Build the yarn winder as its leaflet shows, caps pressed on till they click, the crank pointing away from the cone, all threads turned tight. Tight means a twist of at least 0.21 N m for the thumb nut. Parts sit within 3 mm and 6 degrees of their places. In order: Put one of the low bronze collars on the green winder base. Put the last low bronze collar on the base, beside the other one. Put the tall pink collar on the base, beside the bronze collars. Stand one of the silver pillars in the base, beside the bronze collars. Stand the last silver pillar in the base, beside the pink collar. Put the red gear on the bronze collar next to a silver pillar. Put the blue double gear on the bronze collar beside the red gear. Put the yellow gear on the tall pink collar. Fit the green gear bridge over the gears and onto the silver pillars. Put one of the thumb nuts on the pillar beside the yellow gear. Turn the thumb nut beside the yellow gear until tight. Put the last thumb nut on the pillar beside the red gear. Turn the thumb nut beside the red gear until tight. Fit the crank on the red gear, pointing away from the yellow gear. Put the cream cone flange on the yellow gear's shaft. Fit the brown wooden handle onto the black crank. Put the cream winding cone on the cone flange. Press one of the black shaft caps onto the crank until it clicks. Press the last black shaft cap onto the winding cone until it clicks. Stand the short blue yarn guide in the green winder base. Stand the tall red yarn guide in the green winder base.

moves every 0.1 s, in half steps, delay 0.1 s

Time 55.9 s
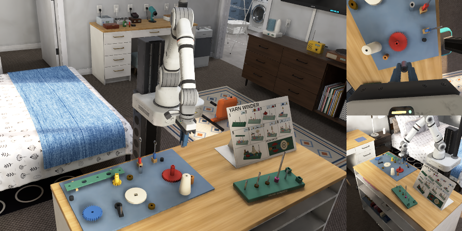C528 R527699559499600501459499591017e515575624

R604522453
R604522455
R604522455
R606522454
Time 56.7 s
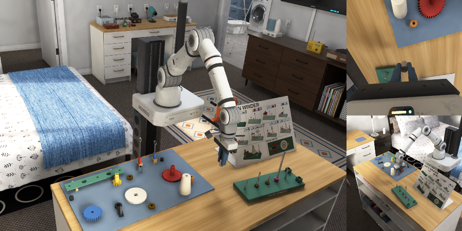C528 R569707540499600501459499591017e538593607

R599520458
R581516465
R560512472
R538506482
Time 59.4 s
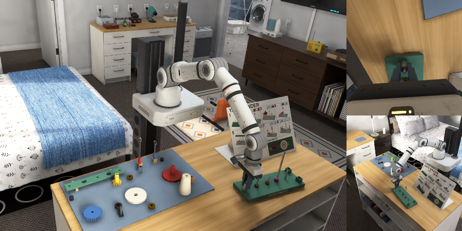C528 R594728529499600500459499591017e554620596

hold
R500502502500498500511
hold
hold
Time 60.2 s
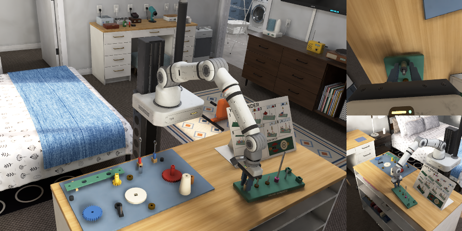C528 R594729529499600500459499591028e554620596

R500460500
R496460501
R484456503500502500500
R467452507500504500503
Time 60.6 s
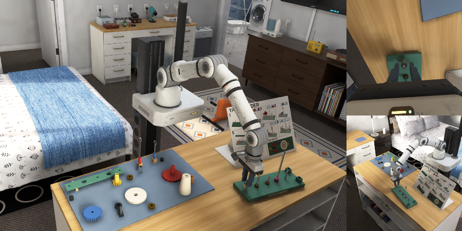C528 R594722529499600500459500591028e553616597

R437454512498510502500
R409464517499516504506
R391474518497522507500
R384476521497526509500
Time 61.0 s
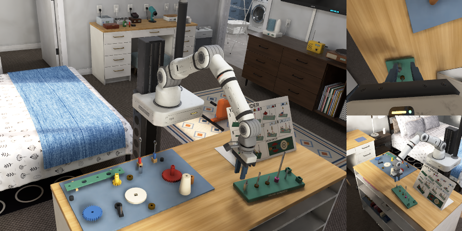C528 R583714532498600499465500594034e546606601

R384478523499528508500
R382478521499528508500
R380482521500528510500
R382484521500528510503
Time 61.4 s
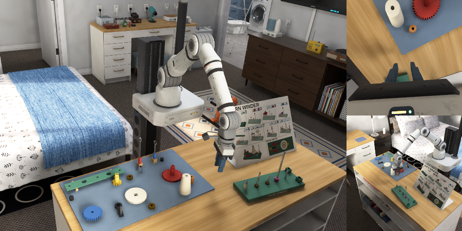C528 R559709536493600499483500598034e535595604

R382488523500528510500
R380492523499526508500
R380496523501526508500
R380498523501528508500
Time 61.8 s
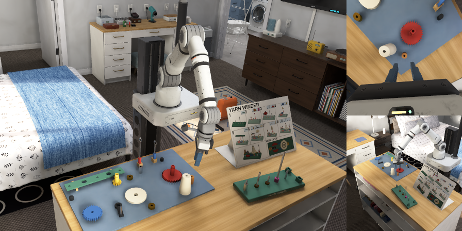C528 R535707541487599500502500600034e524588608

R382506523502528510500
R382510523502528510500
R382516523504528510500
R382520523504526510500
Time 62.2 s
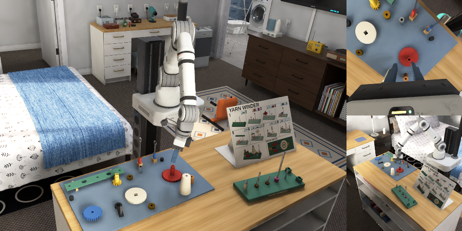C528 R512708546482598504521500598037e514585608

R384522523502526510500
R388522524501526508500
R404528522503520506500
R424534516503512504500
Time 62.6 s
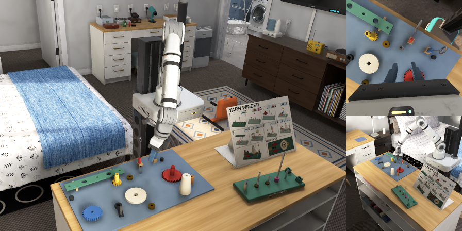C528 R488712550478597509539500592037e504586607

R455538509
R478536504
R494522501
hold
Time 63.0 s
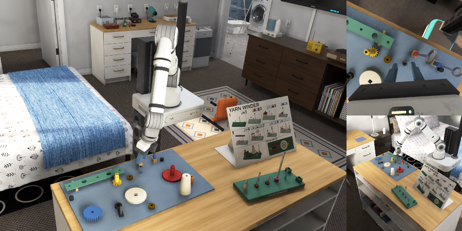C528 R477719553477597512544499590037e498590603

hold
hold
hold
R500516502
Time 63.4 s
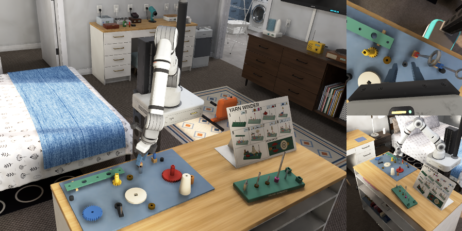C528 R477720553477597512544500590037e498591602

R501534504
R501548504
R500550502
R500540502
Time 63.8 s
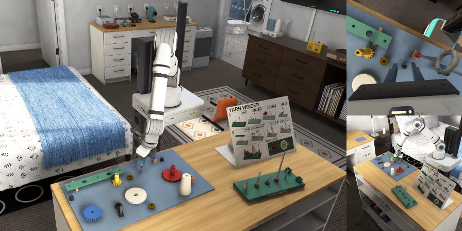C528 R477727553477597512544499590037e497594599

R500526500
hold
hold
hold
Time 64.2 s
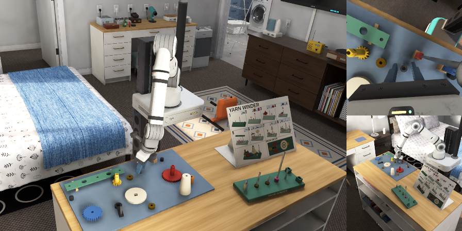C528 R477732553477597512544499590037e497598596

hold
R500500500500500500463
hold
hold
hold
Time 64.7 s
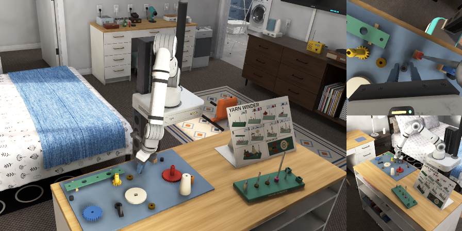C528 R477732553477597512544499590022e497597596

hold
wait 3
R500488500
R500476500
R500460500
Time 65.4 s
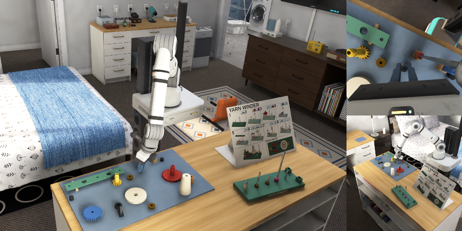C528 R477731553477597512544499590017e497597597

R500448502
R504426499
R512410500
R536412500500498500500
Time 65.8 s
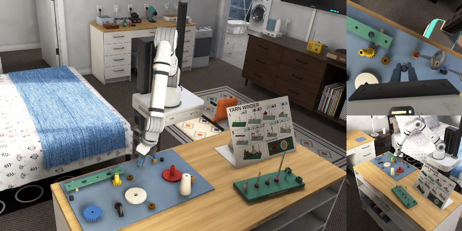C528 R478721553477597512544500590017e498591602

R563428502500492500500
R589446502500486502500
R605458499500480500500
R611464500502476500500
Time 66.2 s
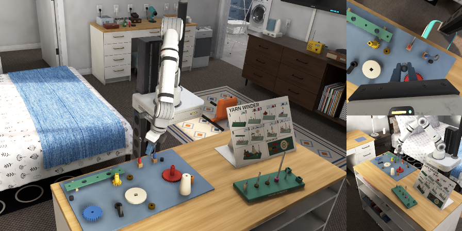C528 R489706553476596510539500592017e505582611

R611466500502474498500
R611468498500474500500
R611468498500474500500
R611470500500474500500
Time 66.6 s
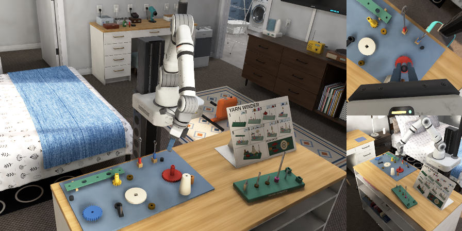C528 R511699553474596506522500597017e515579616

R611470500500474498500
R613470500500474498500
R613472500502474498500
R613474500502474500500
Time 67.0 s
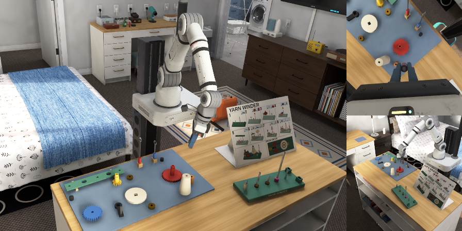C528 R534692553473596501504500600017e525578620

R613476500500474500500
R616478502500474500500
R616480502500474498500
R613482500500474498500
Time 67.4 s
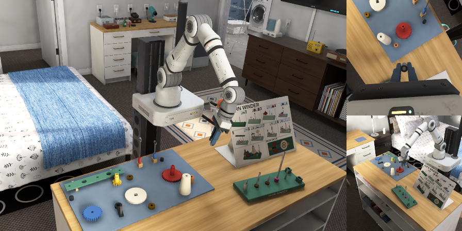C528 R557688553473596497486500599017e535580622

R613484500500474498500
R616486502500474500500
R618488501500474500500
R618492501500474500500
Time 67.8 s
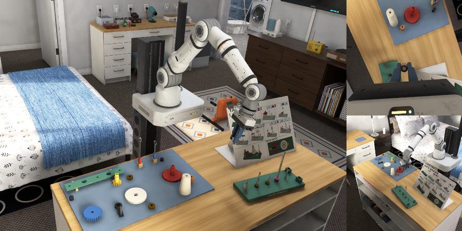C528 R580684553475596492468500595017e545585622

R616494502500474498500
R616496502500474498500
R615498500500474500500
R617500499500474500500
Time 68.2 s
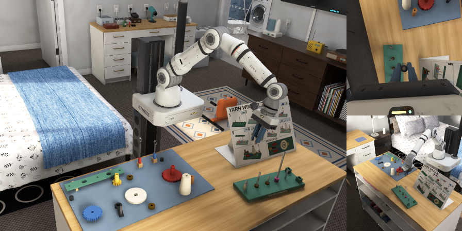C528 R604683553477596488451500587017e557593622

R618500501500474500500
R616498502500476498500
R612500502500478498500
R597514500500482498500
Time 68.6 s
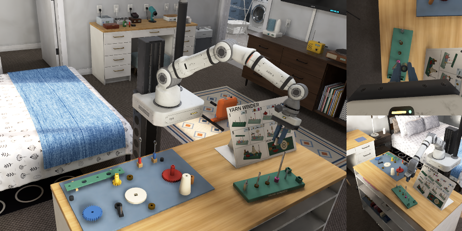C528 R627682552479596484437499577017e570606620

R579534501498488500500
R551562500
R526586500500498500500
R508600499
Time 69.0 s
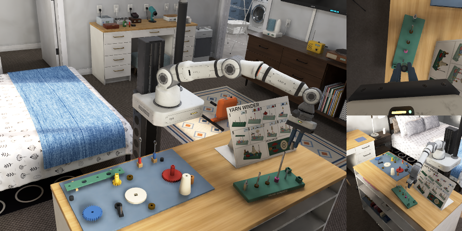C528 R644689553480596482430499571017e581625618

R502596500
R500576500
R500552500
R498532500
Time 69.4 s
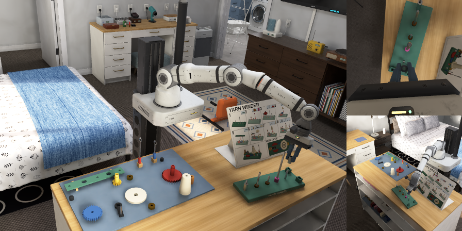C528 R645707552480596482430499571017e583633617

R498518500
R500508500
hold
hold
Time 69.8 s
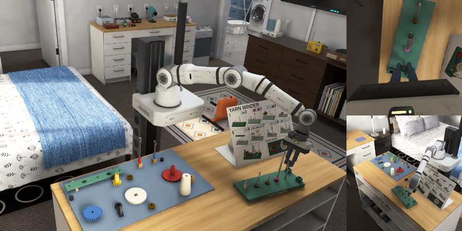C528 R645712552481596482430499571017e584635617

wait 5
R500504498
R499508496
R499512494
R501512496500500498500
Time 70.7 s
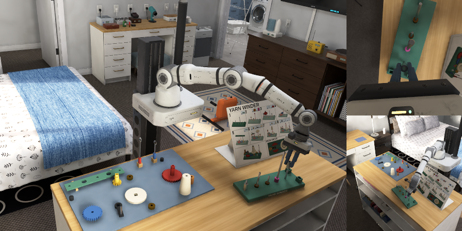C528 R645713552481596482430499571017e584636616

R502512498
R500512500
R500516500
R500524500
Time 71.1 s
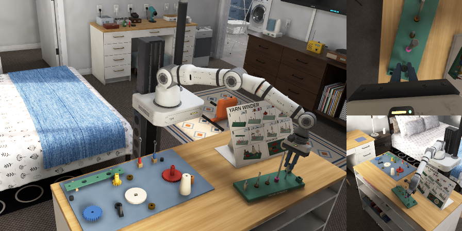C528 R645716551482597482430500571017e584637616

R500538500
R500548500
R498546500
R500536502
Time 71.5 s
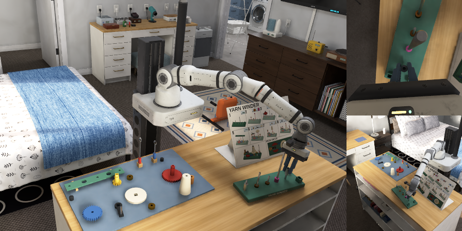C528 R645723551481597482430500571017e585641615

R500524502
R500514500
hold
R498502500
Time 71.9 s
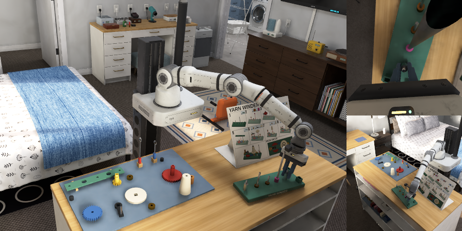C528 R646728551481597482430500571017e585644615

hold
hold
R498502500500500500511
hold
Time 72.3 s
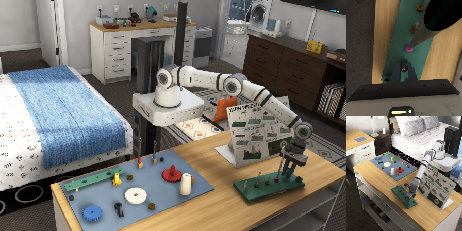C528 R645728551482597482430500571017e585644615

hold
hold
R502496500
R502484500
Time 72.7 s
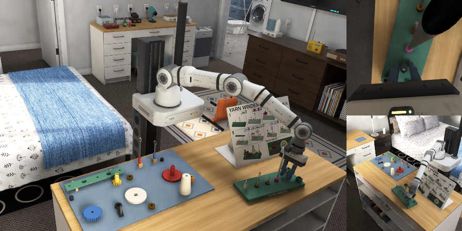C528 R645729551482597482430500571028e585644615

R500472500
R498462502
R498458502
R500448500
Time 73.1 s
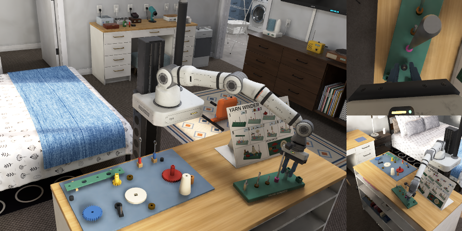C528 R645724551482597482430500571028e585641615

R500432500
R500408500
R500392500
R498384500
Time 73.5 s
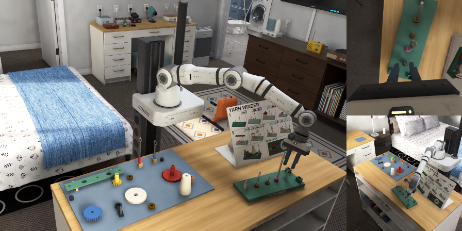C528 R645711551482597482430500571028e583634616

R492388499
R474404500
R453426499502504500503
R425456498502508498500
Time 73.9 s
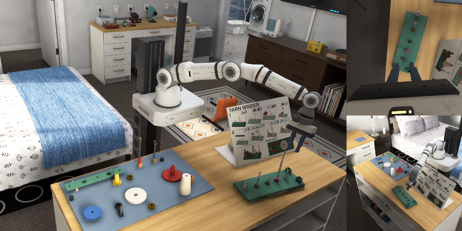C528 R643689551482597482430500571028e580624618

R402482498504512497506
R388498498506514497500
R386506498505516495503
R384510498505516495500
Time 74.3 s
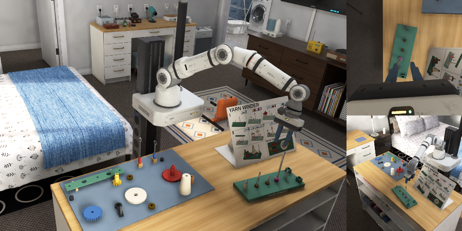C528 R625684551483597485435500576034e568605619

R384514498505516495500
R384516498505516495500
R386518498503516495500
R386520498503516495500
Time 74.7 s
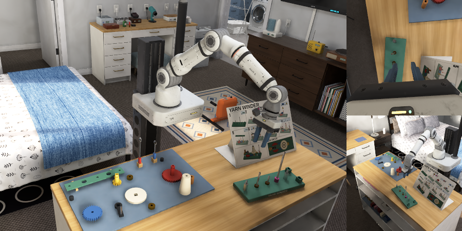C528 R602687551485598490444500583037e554592620

R388522498503516493500
R388524498503516493500
R388526498503516495500
R388528498503516495500
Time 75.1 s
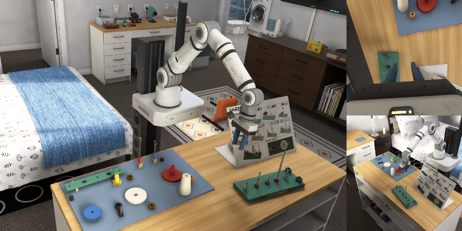C528 R580691551489599494453500589037e542585620

R388532498503516493500
R388534498503516493500
R390534497503516495500
R390536497503516495500
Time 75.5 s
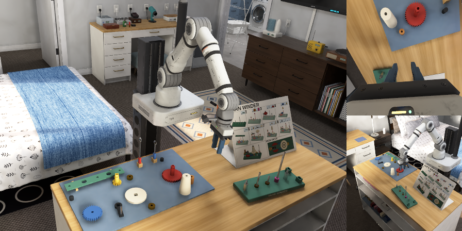C528 R557698550493600497464500593037e531582618

R392538497503516493500
R390540497501516494500
R392542497501514494500
R398542498501512496500
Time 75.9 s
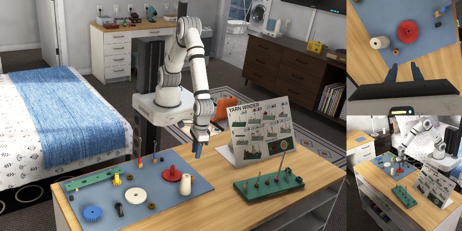C528 R535705550497600499474500597037e521582614

R410538496502510498500
R431528499
R455518499
R478508500
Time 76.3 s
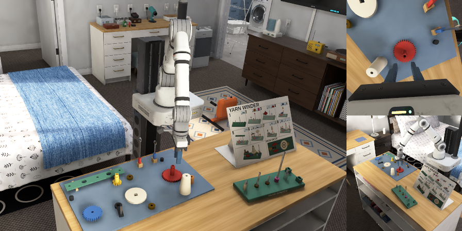C528 R517713550500600501481499598037e512584609

hold
hold
hold
hold
R500510500
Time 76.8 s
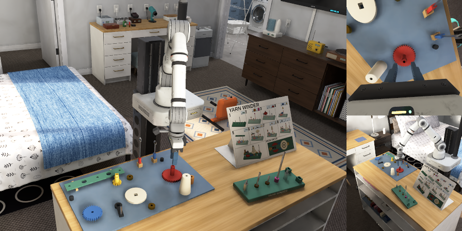C528 R514714550499600501481499598037e511585609

R500524500
R500542500
R500550500
R500550500
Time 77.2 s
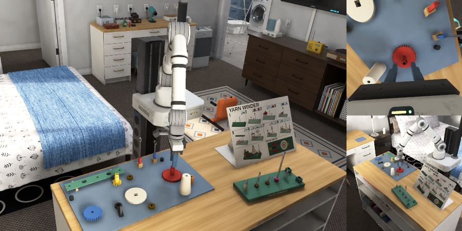C528 R514718550499600501481499598037e511587606

R500542500
R500530502
R500516500
R500508502
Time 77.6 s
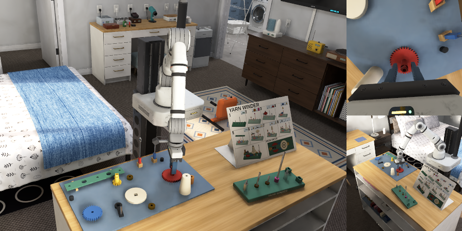C528 R514727549499600501481499598037e511592601

R500502500
hold
hold
R500498500500500500463
hold
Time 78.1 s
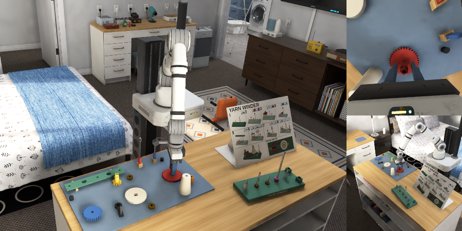C528 R514728550499600501481499598037e511592600

hold
hold
hold
hold
